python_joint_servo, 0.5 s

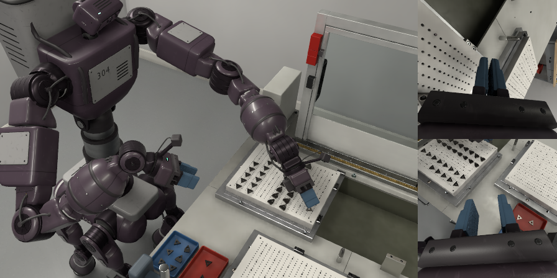R joints 30 43 -13 127 -136 66 1, 589 -183 191, 73 48 -48, 63 -74 23, 34. L joints 82 16 -69 36 -121 37 86, 882 12 78, 70 -23 -68, 38 -68 62, 4. Torso joints 260. Camera 1041 -828 1022, -39 64 -66, 85 53 0
right.servo_j([0.517, 0.746, -0.230, 2.209, -2.373, 1.156, 0.018])
right.gripper.move(0.034)
left.servo_j([1.428, 0.288, -1.212, 0.627, -2.109, 0.644, 1.502])
left.gripper.move(0.004)
torso.move(0.260)

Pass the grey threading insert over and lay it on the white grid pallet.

right.servo_j([0.522, 0.748, -0.230, 2.205, -2.364, 1.159, 0.017])
left.servo_j([1.424, 0.271, -1.217, 0.599, -2.119, 0.633, 1.509])
left.gripper.move(0.000)
